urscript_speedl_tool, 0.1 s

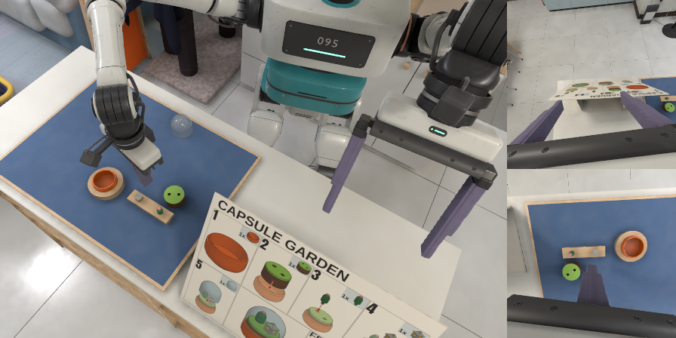R -204 752 412, 0 100 0, -73 0 68, 0. L 196 455 191, -22 87 -45, -90 0 44, 128. Base. Camera 843, 5 86 51, 100 -6 0

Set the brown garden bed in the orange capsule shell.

speedl(in_tool([-0.051, -0.080, 0.030, 0.00, 0.00, 0.00]), a=5) # right
rq_move(175) # right
speedl(in_tool([0.000, 0.000, 0.000, 0.00, 0.00, 0.00]), a=5) # left
rq_move(0) # left
set_base([0.000, 0.000, 0.00])
